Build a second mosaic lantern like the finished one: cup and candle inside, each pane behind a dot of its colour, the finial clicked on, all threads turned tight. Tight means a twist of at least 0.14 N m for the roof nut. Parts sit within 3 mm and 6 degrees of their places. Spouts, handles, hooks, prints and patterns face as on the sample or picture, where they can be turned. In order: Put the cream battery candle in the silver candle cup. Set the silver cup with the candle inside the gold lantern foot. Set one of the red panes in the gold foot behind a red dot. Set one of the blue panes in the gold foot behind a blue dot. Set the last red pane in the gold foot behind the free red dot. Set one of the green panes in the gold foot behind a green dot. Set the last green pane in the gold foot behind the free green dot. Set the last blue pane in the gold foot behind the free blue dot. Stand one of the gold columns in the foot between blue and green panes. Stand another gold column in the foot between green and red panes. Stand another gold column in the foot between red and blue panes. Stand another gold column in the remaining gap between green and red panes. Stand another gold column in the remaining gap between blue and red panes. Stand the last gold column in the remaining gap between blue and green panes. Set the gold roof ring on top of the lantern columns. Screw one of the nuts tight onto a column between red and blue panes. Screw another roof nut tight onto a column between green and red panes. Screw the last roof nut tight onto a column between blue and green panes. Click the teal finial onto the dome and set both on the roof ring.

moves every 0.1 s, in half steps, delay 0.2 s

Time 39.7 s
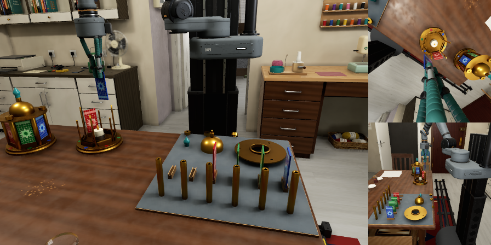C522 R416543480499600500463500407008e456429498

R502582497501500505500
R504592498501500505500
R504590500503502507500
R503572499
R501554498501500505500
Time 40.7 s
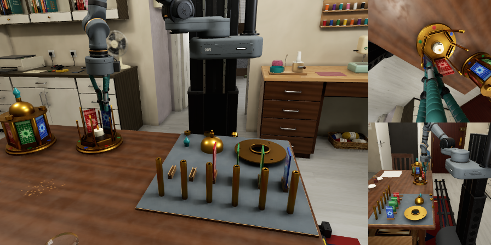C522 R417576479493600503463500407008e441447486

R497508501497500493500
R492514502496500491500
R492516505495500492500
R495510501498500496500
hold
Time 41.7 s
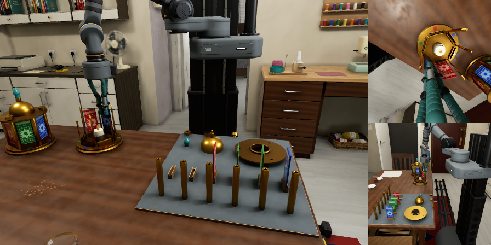C522 R416579479499600501463500407008e437450488

hold
hold
hold
hold
R500500500500500500511
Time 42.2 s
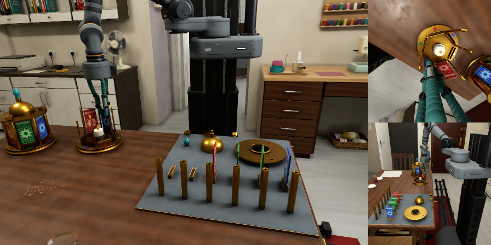C522 R416579479499600501463500407017e437450488

hold
hold
hold
hold
hold
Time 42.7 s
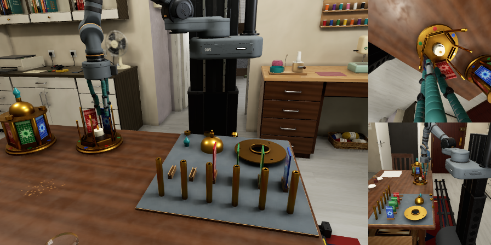C522 R416579479499600501463500407028e438450488

R500488500500500500506
R500468500
R499454502500502500500
R501454503500508500500
R495464501500528500500
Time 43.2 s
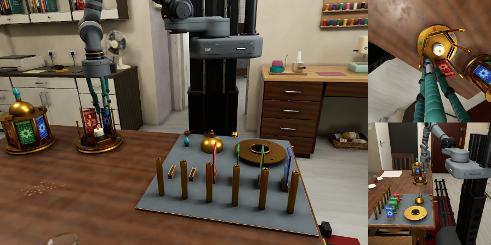C522 R416574479499600501463500407034e440446489

R487480499500554500500
R481492500500572500500
R478498501500580500500
R477498500500584500493
R478498501500586500500
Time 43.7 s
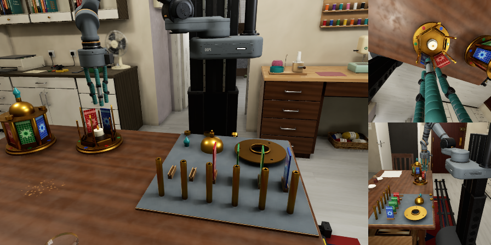C522 R413568479499600501427500432034e442443491

R479500499500584500500
R478502498499584502500
R477502500499584502500
R478502501500586500500
R478504501500586500500
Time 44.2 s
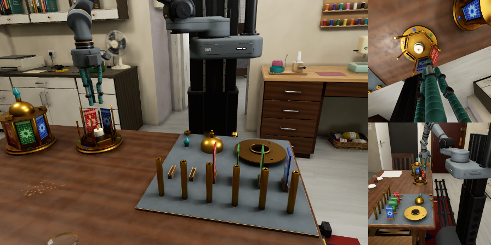C522 R407568479499600500400499504027e440446490

R478506498500584500500
R481504500500574500500
R486504501499558502500
R490502501499538502500
hold
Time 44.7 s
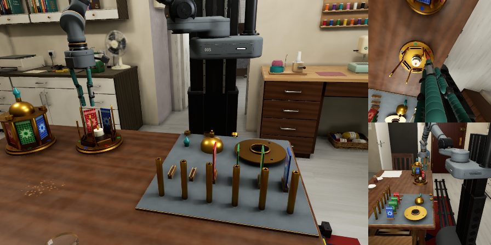C522 R402569480500600500429500571027e438449490

hold
R500500500502500501500
hold
R500500500500500500500
hold
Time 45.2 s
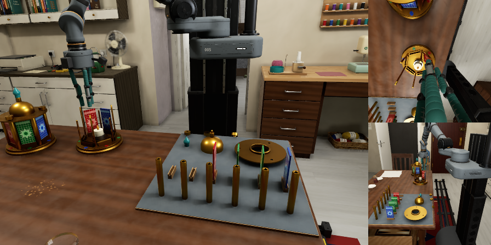C522 R401569480499600500438499579027e438449489

hold
hold
R500506500
R499514502
R499524502
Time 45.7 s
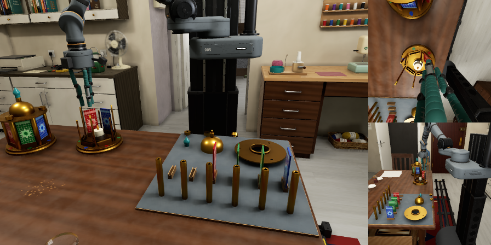C522 R401569480499600500438500578027e438450489

R500532500
R501534498
R502532497500500500487
R502520497
R505510496
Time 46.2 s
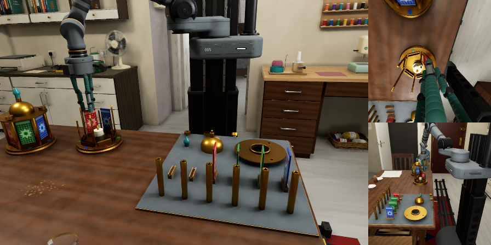C522 R401576480500600500438500579026e435455488

R505502496
R503500495
R502500497
hold
R503500499
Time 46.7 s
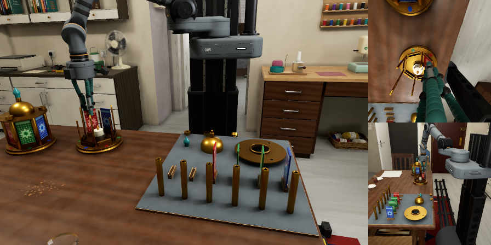C522 R402578479499600500438500579014e435456488

hold
R500500500
R496500502
hold
R498500503
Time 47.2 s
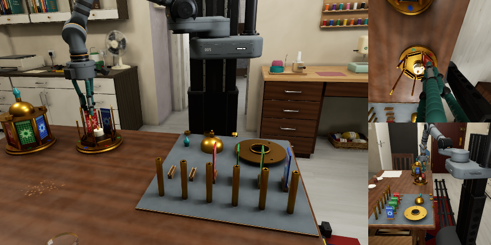C522 R402578478499600500438500579014e435456488

hold
hold
hold
R499498502500500500503
hold
hold
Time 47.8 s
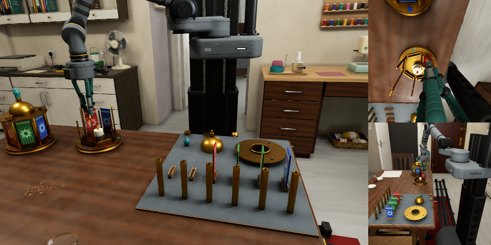C522 R401578479499600500438500579014e435456488

hold
hold
hold
R500500500500500500511
hold
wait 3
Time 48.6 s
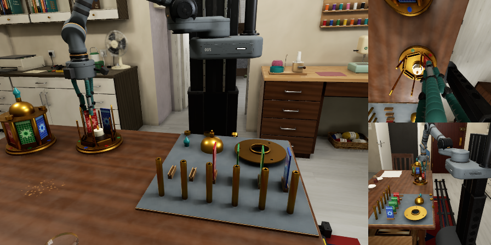C522 R401578479499600500438500579026e435456488

hold
R500486500500500500506
R500464500
R501440498
R507426497500498500500
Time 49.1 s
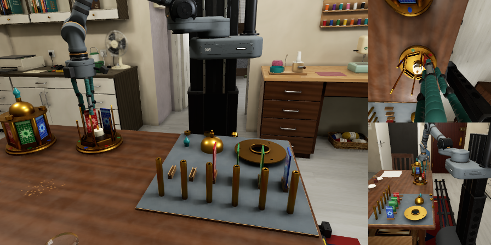C522 R401575479499600500438500579032e436453488

R517422487
R533426476501494498500
R552432464501490498500
R569444453501488498500
R583458445501488498500
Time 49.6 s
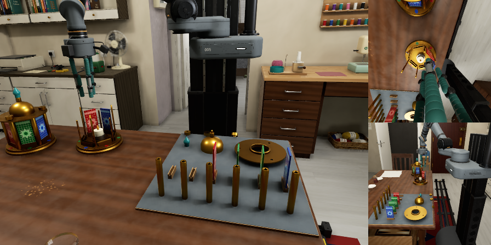C522 R408555474499600500435499576034e448439488

R589470439501486498500
R591482438501486498500
R591492438501486498500
R591498438498484499500
R591502438498484499500
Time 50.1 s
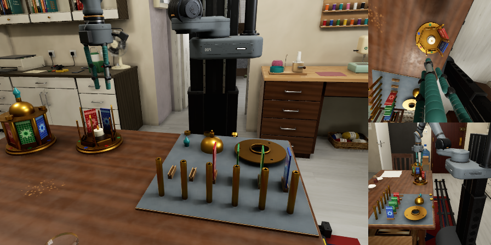C522 R431547458499600500426499567034e466429478

R592504437501484498500
R592508437501486498500
R591514438501486498500
R591516438498484499500
R591518438498484499500
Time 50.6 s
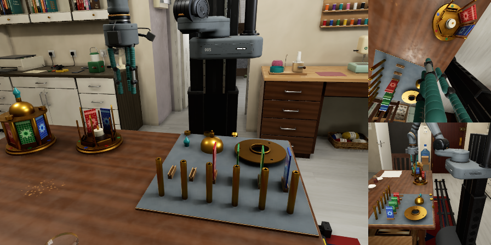C522 R456549441499600500417499556034e481428466

R589520439500486500500
R589524439500486500500
R590526437498484499500
R589528439498484499500
R587530441498486499500
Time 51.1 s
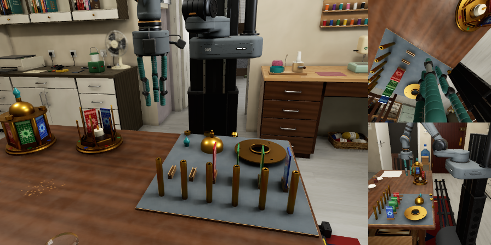C522 R480555424499600500410499543034e495431451

R587532441498486499500
R586536440500486500500
R585540442500486500500
R584544443498486499500
R573540449498488499500
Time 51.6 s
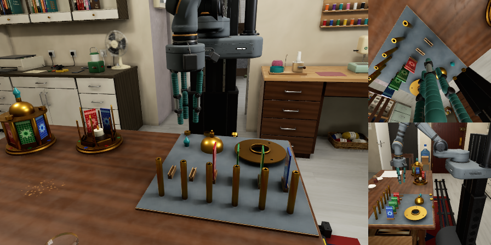C522 R503565407499600500405499531034e511439436

R557534460498490499500
R533524476
R513510489
hold
hold
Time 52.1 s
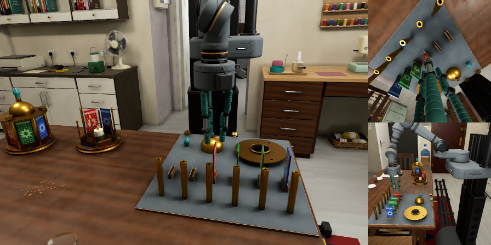C522 R516573398499600500403499524034e520447428

hold
R500500500500498500500
R500504500
R499520502
R500538500500500500466
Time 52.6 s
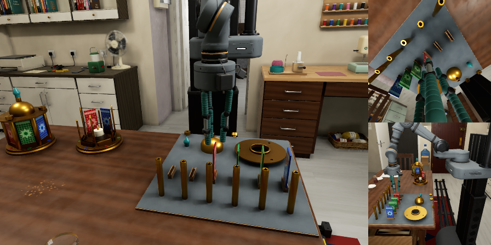C522 R516573398500600500403500523034e520447428

R498546499
R500540500
R500522500
hold
hold
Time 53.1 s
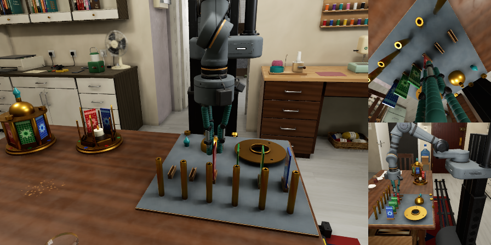C522 R516582398500600500403500523010e519454423

hold
R500478500
R496452502
R488428509500502500500
R472414518500506500500
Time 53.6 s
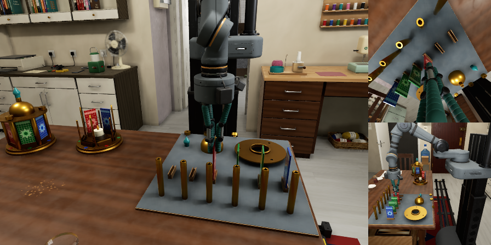C522 R516577398500600499403500523009e519450426

R452414529501510498500
R435422538503512499500
R422432544503514499500
R417442548502516501500
R412450552502518501500
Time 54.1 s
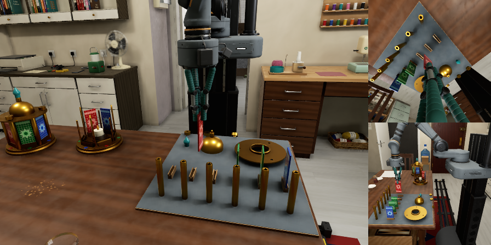C522 R503556406500600499405500531008e511434441

R409456553502518501500
R408462552501518498500
R407468553501520498500
R406472555502520501500
R406476555502518501500e446490547
